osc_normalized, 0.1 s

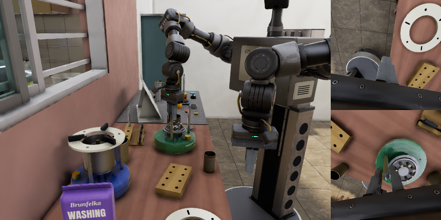R 504 -103 179, 0 0 -100, 21 -98 0, 19. L 499 371 181, -1 0 -100, 81 -59 0, 0. Base. Camera 956 796 542, -40 -86 -31, -91 42 0

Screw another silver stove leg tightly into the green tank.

[0.002, 0.000, -0.002, 0.001, 0.002, 0.352, 0.65, 0.000, 0.000, 0.000, 0.000, 0.000, 0.000, 1.00, 0.000, 0.000, 0.000]
